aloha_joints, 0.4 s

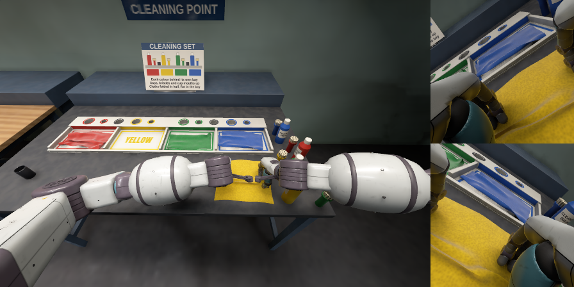R joints 94 63 -102 130 24 -68 88, 571 -219 20, 0 0 -100, 100 -6 0, 38, tips 22 29 153, 30 88 154, 6 87 154. L joints 74 31 -79 121 19 -91 79, 579 -38 20, 0 -1 -100, -100 5 0, 34, tips 21 -31 153, 30 -85 154, 6 -85 154. Torso joints 471. Base. Head 0 46. Camera 200 0 634, 70 0 -72, 0 -100 0
[1.288, 0.536, -1.381, 2.113, 0.330, -1.585, 1.379, 0.29, 0.021, -0.031, 0.153, 0.030, -0.085, 0.154, 0.006, -0.085, 0.154, 1.633, 1.098, -1.779, 2.263, 0.418, -1.187, 1.541, 0.32, 0.022, 0.029, 0.153, 0.030, 0.088, 0.154, 0.006, 0.087, 0.154, 0.471, 0.000, 0.000, 0.000, -0.001, 0.799]

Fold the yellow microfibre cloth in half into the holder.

[1.285, 0.537, -1.383, 2.110, 0.329, -1.584, 1.377, 0.11, 0.023, -0.045, 0.150, 0.030, -0.076, 0.153, 0.006, -0.079, 0.153, 1.630, 1.097, -1.781, 2.257, 0.423, -1.184, 1.537, 0.04, 0.022, 0.044, 0.150, 0.030, 0.078, 0.152, 0.006, 0.081, 0.153, 0.471, 0.000, 0.000, 0.000, 0.001, 0.799]
